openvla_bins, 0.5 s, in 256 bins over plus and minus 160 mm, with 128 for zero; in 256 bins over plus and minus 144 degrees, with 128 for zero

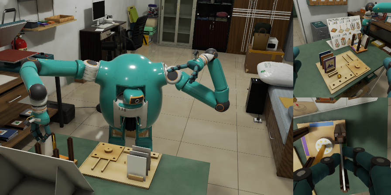R -475 187 1298, -8 90 43, -91 -25 34, 0, tips 0 -9 145, 12 6 147, -12 7 146. L 167 -113 1417, -75 48 -45, -64 -35 68, 126, tips 0 75 145, 12 -74 147, -12 -74 147. Base. Camera 873, 4 -91 -40

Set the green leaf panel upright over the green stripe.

128 137 132 128 128 128 1 128 121 131 128 136 130 128 136 131 128 128 128 128 128 128 255 128 128 128 128 128 128 128 128 128 128 128 128
